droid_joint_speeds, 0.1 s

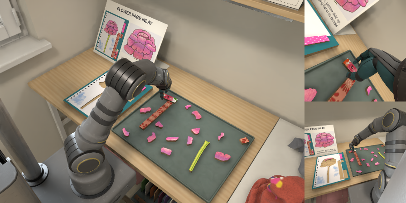R joints 26 30 35 109 -33 11 15, 547 69 49, 1 1 -100, 96 27 1, 19, tips 12 17 104, 13 61 105, 5 37 63. Torso joints 446. Base. Camera -141 -419 845, 55 44 -71, 64 -77 1

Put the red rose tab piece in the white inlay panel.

[-0.22, 0.10, -0.23, -0.16, -0.02, 0.04, 0.18, 0.75, 0.000, 0.000, 0.000, 0.000, 0.000, 0.000, 0.000, 0.000, 0.000, 0.000, 0.000, 0.000, 0.00]
